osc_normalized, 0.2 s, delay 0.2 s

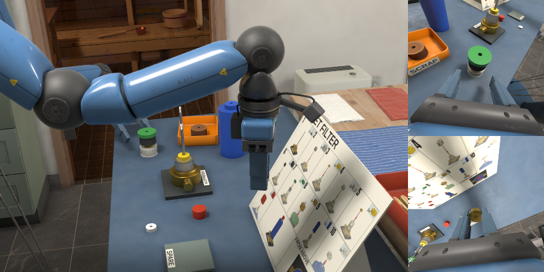R 653 -260 237, 0 0 -100, -25 -97 0, 27. L 396 367 48, 47 -63 -61, -80 -60 0, 66. Base. Camera 527 -1035 695, 4 90 -43, 100 -7 -5

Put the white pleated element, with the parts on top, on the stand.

[0.000, 0.000, 0.000, 0.000, 0.000, 0.000, 0.59, -0.003, 0.002, -0.021, 0.000, 0.000, 0.000, -0.40, 0.000, 0.000, 0.000]
